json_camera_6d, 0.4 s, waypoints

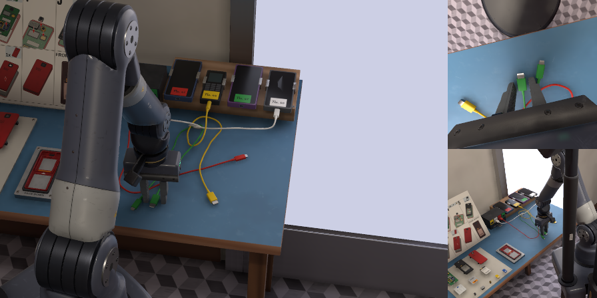R -146 101 1586, -1 72 69, -100 -7 5, 27. Base. Camera 1193, 1 -72 -70
{"arm": {"position": [-0.146, 0.101, 1.586], "rotation": [-0.084, 0.691, -0.718, -0.996, -0.066, 0.053], "gripper": 0.027}, "base": [0.000, 0.000, 0.000]}

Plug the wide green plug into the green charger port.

{"arm": {"position": [-0.147, 0.103, 1.586], "rotation": [-0.084, 0.692, -0.717, -0.996, -0.066, 0.053], "gripper": 0.000}, "base": [0.000, 0.000, 0.000]}
